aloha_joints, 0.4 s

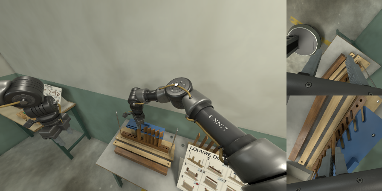R joints 95 -6 -122 63 -62 19 55, 591 -20 252, 0 1 -100, 95 31 0, 6. L joints 118 50 -119 118 -76 13 -120, 460 350 384, 0 0 -100, 100 -9 0, 52. Torso joints 941. Base. Camera 138 -10 835, 82 -9 -56, -11 -99 0
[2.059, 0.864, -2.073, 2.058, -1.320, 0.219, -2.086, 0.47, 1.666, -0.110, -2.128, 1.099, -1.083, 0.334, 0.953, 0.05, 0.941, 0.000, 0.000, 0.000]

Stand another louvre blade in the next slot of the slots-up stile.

[2.059, 0.864, -2.073, 2.058, -1.321, 0.219, -2.085, 0.47, 1.653, -0.070, -2.142, 1.102, -1.070, 0.326, 0.918, 0.00, 0.941, 0.000, 0.000, 0.000]
